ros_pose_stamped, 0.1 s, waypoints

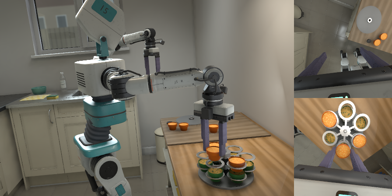R 194 -716 990, 0 1 -100, 23 -97 -1, 53. L 428 103 1166, 0 0 -100, 0 -100 0, 128. Base. Camera -367 -1338 1373, 44 87 -22, 88 -47 -8
right_pose: {position: {x: 0.1938, y: -0.7158, z: 0.9898}, orientation: {x: -0.993, y: -0.116, z: -0.002, w: 0.005}}
right_gripper: {position: 0.0531}
left_pose: {position: {x: 0.4278, y: 0.1032, z: 1.1658}, orientation: {x: 1.000, y: 0.000, z: 0.001, w: 0.000}}
left_gripper: {position: 0.1280}
base: {forward: 0.0000, left: 0.0000, turn_left: 0.000}

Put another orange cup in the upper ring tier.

right_pose: {position: {x: 0.1942, y: -0.7187, z: 0.9878}, orientation: {x: -0.992, y: -0.125, z: -0.001, w: 0.000}}
right_gripper: {position: 0.0501}
left_pose: {position: {x: 0.4281, y: 0.1034, z: 1.1658}, orientation: {x: 1.000, y: 0.000, z: 0.001, w: 0.000}}
